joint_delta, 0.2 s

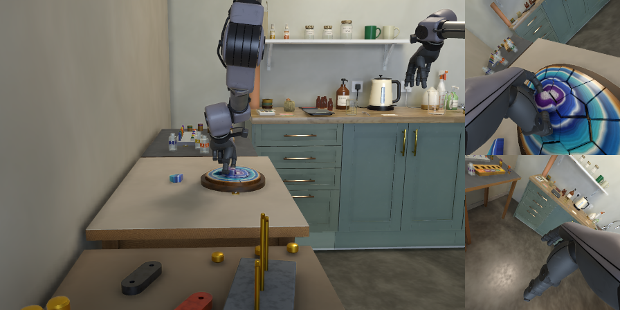R joints -32 43 136 16 -63 34, 344 -358 303, 0 0 -100, 100 0 0, 96, tips 15 -12 123, 26 105 124, 5 106 125, -16 106 122, -40 102 103. L joints -37 8 97 22 -24 -21, 208 296 26, 0 0 -100, -98 19 0, 21, tips 15 -22 108, 23 -71 109, 5 -45 63, -12 -43 56, -28 -40 51. Torso joints 742. Base. Camera -1198 334 375, 98 -4 -20, -4 -100 0

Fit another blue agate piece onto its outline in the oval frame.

L502500496502502497485t501493498i500508497m500500500r500500500l500500500 B500500500
